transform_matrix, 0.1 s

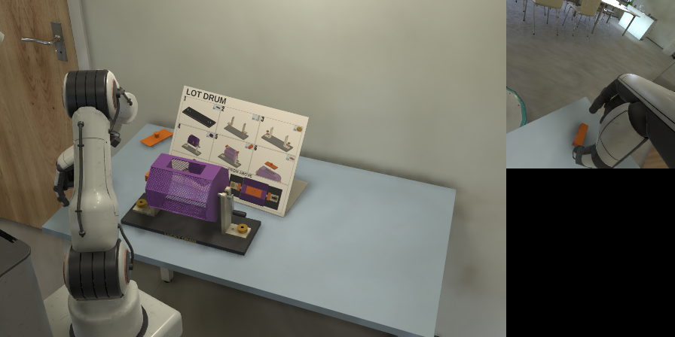R 352 400 65, -12 -12 -99, -71 71 0, 49, tips 21 18 176, 22 115 178, 9 62 105, -14 57 94, -31 56 85. Base. Camera -487 -734 1116, 68 45 -58, 56 -83 1
matrix: -0.697 -0.706 -0.122 0.352 -0.696 0.708 -0.122 0.400 0.173 0.000 -0.985 0.065; gripper: 0.049; thumb: 0.021 0.018 0.176; index: 0.022 0.115 0.178; middle: 0.009 0.062 0.105; ring: -0.014 0.057 0.094; little: -0.031 0.056 0.085
base: 0.000 0.000 0.000

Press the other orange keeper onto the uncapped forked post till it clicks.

matrix: -0.698 -0.706 -0.122 0.352 -0.695 0.708 -0.122 0.401 0.173 0.000 -0.985 0.059; gripper: 0.042; thumb: 0.021 0.025 0.176; index: 0.022 0.111 0.178; ring: -0.014 0.057 0.093; little: -0.030 0.056 0.085
